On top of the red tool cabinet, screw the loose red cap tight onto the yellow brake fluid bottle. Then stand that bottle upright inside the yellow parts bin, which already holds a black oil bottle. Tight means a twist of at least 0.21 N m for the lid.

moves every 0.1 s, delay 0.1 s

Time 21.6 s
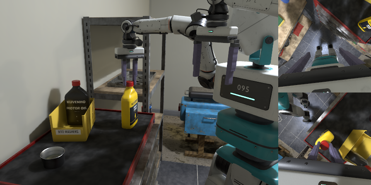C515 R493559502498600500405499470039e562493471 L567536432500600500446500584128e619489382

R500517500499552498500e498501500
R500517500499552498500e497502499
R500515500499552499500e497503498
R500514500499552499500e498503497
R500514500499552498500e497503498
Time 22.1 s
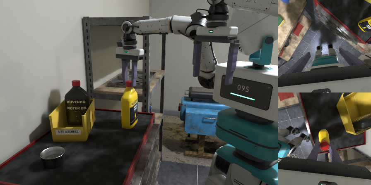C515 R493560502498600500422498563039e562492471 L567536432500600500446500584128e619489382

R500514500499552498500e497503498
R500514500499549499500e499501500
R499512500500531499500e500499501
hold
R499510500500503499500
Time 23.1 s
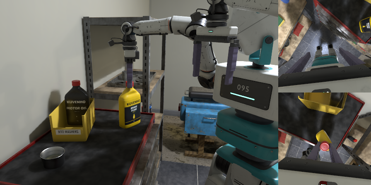C515 R493561502499600500495500600039e562492471 L567536432500600500447500584128e619489382

R499513501500521499500e499500501
R499513501499515499500e498501501
R500512501499508499500e498502499
R500512500
hold
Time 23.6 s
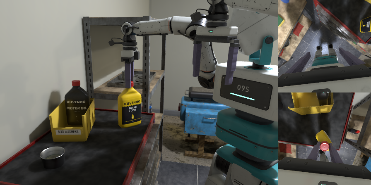C515 R493561502498600500520500598039e562493471 L567536432500600500446500584128e619489382

hold
R500506500
R501501500500501498517
R501500500
hold
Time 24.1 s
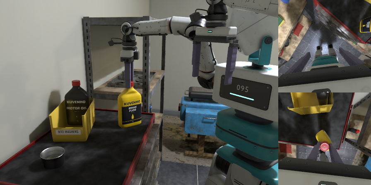C515 R493561502499600500521500598039e562493471 L567536432500600500446500584128e619489382

hold
R500500500500499500500
R499499500500490500500
R499496501500480500500e502493509
R499494502500469500500e504489514
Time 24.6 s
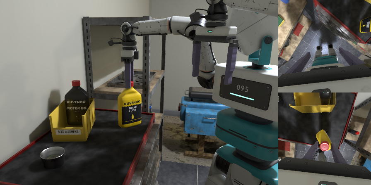C515 R493561502500600500510500599056e562493471 L567536432500600500447500584128e619489382

R499494501500461500500e504488516
R499495501500459500500e504489516
R500496501500458500500e505489516
R500498500498458502500e507490515
R500498499495458505500e508492511
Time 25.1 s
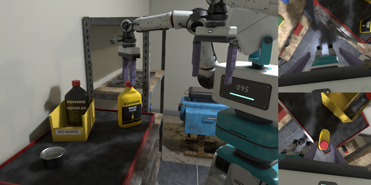C515 R493558503500600499440500580056e564486480 L567536432500600500447500584128e619489382

R500499499491459507500e505494510
R499499499487461508500e498496512
R500500499483462506500e487499516
R500500499482463504500e476503519
R500500499482463502500e469507523
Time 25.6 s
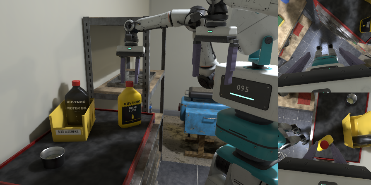C515 R493557502496596473401501516056e564484487 L567536432500600500447500584128e619489382

R501500499483464499500
R501501499486465497500
R501502500490467497500
R501502500495474498500
R501501500498482499460
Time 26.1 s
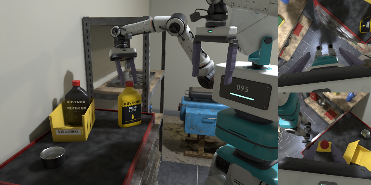C515 R493557502525586455412500452056e547489503 L567536432500600500447500584128e619489382

R501500500499490500460
R500501500499497500460
hold
R500500500500501500461
hold
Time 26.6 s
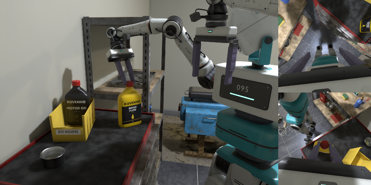C515 R493557502531585457419500441038e543492505 L567536432500600500446500584128e619489382

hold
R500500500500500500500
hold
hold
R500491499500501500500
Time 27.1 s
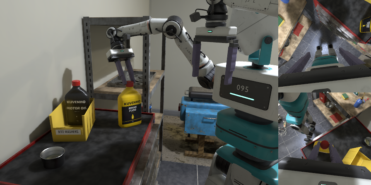C515 R493557502531585457419500442038e543492505 L567536432500600500447500584128e619489382

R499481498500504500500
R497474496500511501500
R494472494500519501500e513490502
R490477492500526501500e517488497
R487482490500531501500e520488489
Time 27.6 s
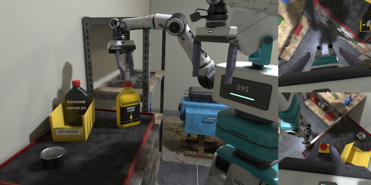C515 R491546500520586452408499461036e547489505 L567536432500600500446500584128e619489382

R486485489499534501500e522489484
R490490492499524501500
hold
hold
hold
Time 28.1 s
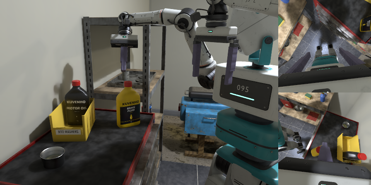C515 R486541496498585448400498500000e555484499 L567536432500600500447500584128e619489382

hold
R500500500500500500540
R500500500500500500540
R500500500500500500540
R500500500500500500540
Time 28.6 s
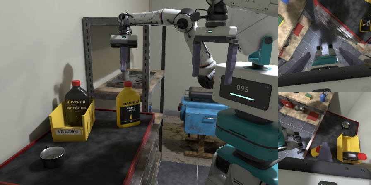C515 R486541496499585448400498499000e555484499 L567536432500600500447500584128e619489382

R500500500500500500540
R500500500500500500540
R500500500500500500526
hold
R500500501500499500500
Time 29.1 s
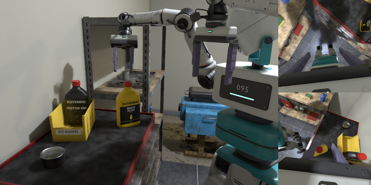C515 R486541496498585448400498499061e555484499 L567536432500600500447500584128e619489382

R501504505501491500500
R502508509503483500500
R502512512503477500500
R504514513502474499500
R506517513501473499500
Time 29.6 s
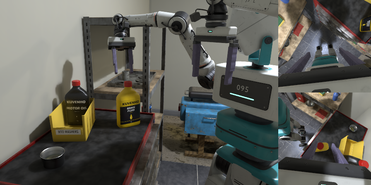C515 R487545500513587453404498471061e549487503 L567536432500600500447500584128e619489382

R506521510499474499496
R507524501499483499500e490508503
R508524494500492499493e500501495
R508518492
R505513494500500500460
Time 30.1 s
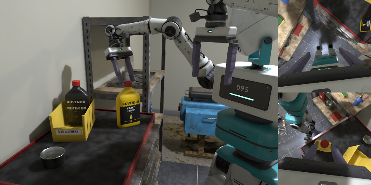C515 R491557502529586459419500442054e542493505 L567536432500600500447500584128e619489382

R502507497500500500460
R500503500500500500461
hold
R500503500
hold
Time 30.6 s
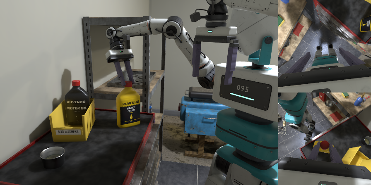C515 R492558501529586459419500442038e543492504 L567536432500600500447500584128e619489382

hold
R500498500
R500493500
R500488499500501500500
R500483498500503500500
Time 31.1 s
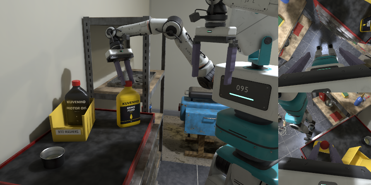C515 R492557501529586459418500442038e543492504 L566536432500600500446500584128e619489382

R497475497500510500500
R493469494499518501500
R489470491499526501500
R485473488499532501500e519488492
R483477487499535501500e521489487
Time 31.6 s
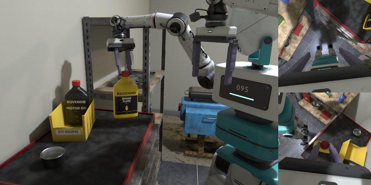C515 R488544497514586452404499472038e548489502 L567536432500600500447500584128e619489382

R481478487499536501500e521491482
R479478487499536500500e518495478
R477477487499535501500e515498475
R473476486499535501500e512502474
R469475484498536501500e507506475
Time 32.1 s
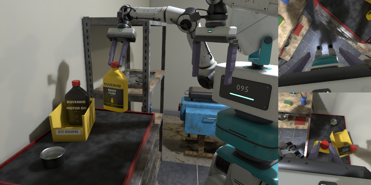C515 R476532490478586453408498539038e558485492 L567536432500600500447500584128e619489382

R464475483497536501500e500510476
R460476482497536501500e492513479
R455480483497534501500e483517485
R452486484497532501500e475521492
R452495486497528502500e470522498
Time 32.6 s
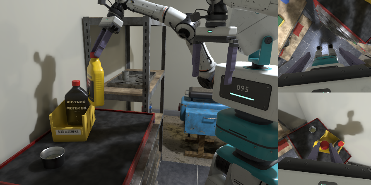C515 R454521481453585474453500588038e554491480 L567536432500600500447500584128e619489382

R456503489498523502500e469523505
R468507494499516502500e475519507
R481508498499509501500e485512505
R492504500499504501500e493505503
R498499500e498501501
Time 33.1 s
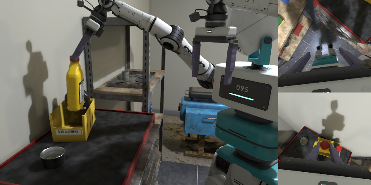C515 R436525476446584490483502599038e539502482 L566536432500600500446500584128e619489382

R500498500e499500501
Re500499501
hold
R501497501
hold
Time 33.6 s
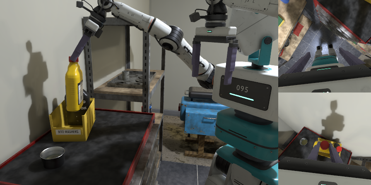C515 R435525476446584489483502599038e539503483 L566536432500600500447500584128e619489382

hold
hold
hold
hold
R501497500
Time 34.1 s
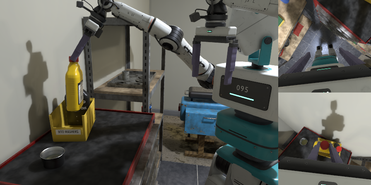C515 R435525476446584489484502599038e539503483 L566536432500600500447500584128e619489382

hold
R501497500500501501500
hold
hold
hold
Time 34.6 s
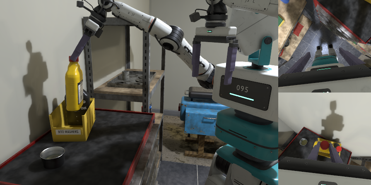C515 R435525476446583490484502599038e539503482 L566536432500600500447500584128e619489382

R497506500500502500500
R492516499500503499500
R489526500500503499500
R488531501500503499500
R491533501500502498500
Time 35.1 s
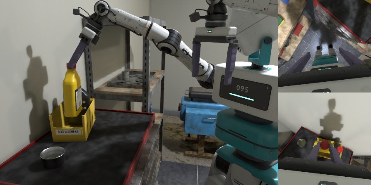C515 R431534477447584492489502599038e537506481 L566536432500600500447500584128e619489382

R493533501501501498500
R496532501
R498530501
R500522500500500500500
R501515500
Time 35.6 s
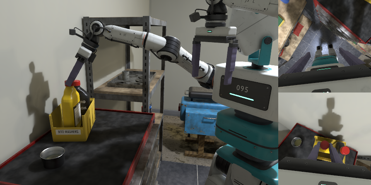C515 R428553477449586494490501599038e535513475 L566536432500600500446500584128e619489382

R501511501
R501509500
R501503499
hold
hold
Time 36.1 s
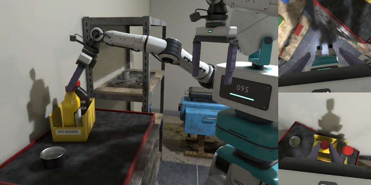C515 R428558477449586494490500599038e536515472 L567536432500600500447500584128e619489382

hold
R500502501500500499526
hold
hold
hold
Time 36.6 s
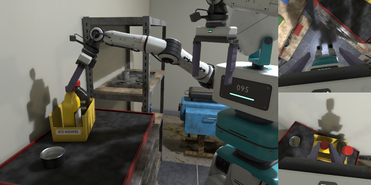C515 R428558477449586494490500599038e536515472 L567536432500600500447500584128e619489382

hold
hold
R504495499
R509486500
R516478502500500500505e514484497
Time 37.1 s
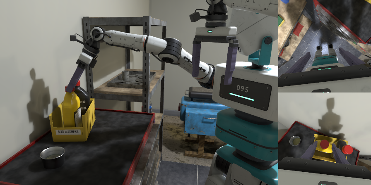C515 R429557477449586494490501599064e536515472 L567536432500600500446500584128e619489382

R524473504
R529472504500500500507
R532476505
R525484504
R512493502e503505491
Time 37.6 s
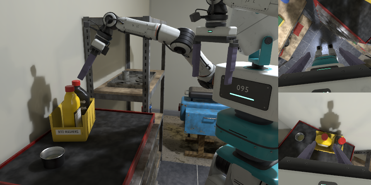C515 R444543479449586494490501599076e548505468 L567536432500600500447500584128e619489382

R502499501e491517490
Re489520491
Re489519493
Re489519495
Re489519496
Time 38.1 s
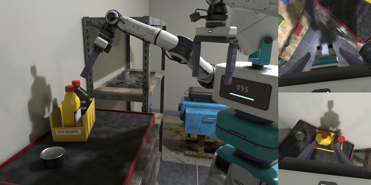C515 R445542479449586494490501599076e546512463 L567536432500600500447500584128e619489382

Re488520497
R500500500500500500504e489519498
R505497501e493514498
R511493502e500505496
R510493502e503500497
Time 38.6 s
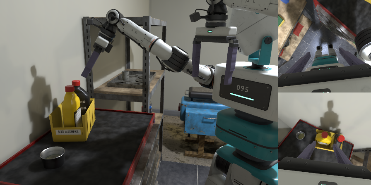C515 R447541480449586495490500599076e541522461 L567536432500600500447500584128e619489382

R505497501
hold
hold
hold
hold
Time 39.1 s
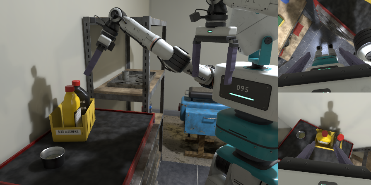C515 R449540480449586494490501599080e542522460 L567536432500600500447500584128e619489382

hold
hold
R499501500
hold
hold
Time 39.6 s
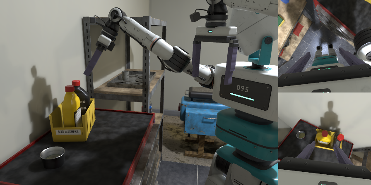C515 R449540480449586494490501599080e542522460 L567536432500600500447500584128e619489382

hold
hold
hold
hold
hold
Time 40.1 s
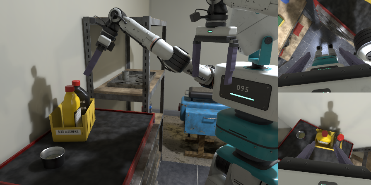C515 R448540480449586494490501599080e542522460 L567536432500600500447500584128e619489382

hold
hold
hold
hold
hold
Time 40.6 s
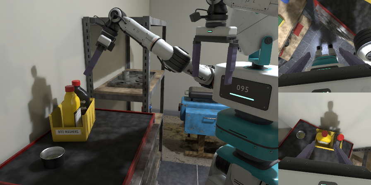C515 R448540480449586494490501599080e542522460 L567536432500600500447500584128e619489382

hold
hold
hold
hold
hold
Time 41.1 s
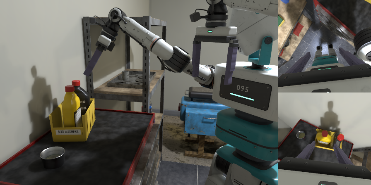C515 R448540480449586494490501599080e542522460 L567536432500600500447500584128e619489382

done
